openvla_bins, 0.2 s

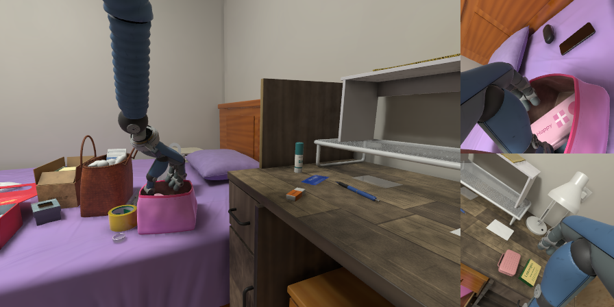R 206 -89 -10, 0 98 18, 93 -7 36, 154, tips 26 -17 196, 37 167 199, 7 168 200, -22 168 194. L -257 138 854, -26 90 36, -55 17 -82, 93, tips 27 -16 198, 37 -134 200, 7 -134 199, -22 -136 193. Camera 941, -1 -98 -18

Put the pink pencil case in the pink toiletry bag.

128 128 128 128 128 128 255 128 128 128 128 128 128 128 128 128 128 128 128 125 101 115 128 128 128 153 128 128 128 128 128 128 128 128 128 128 129 129
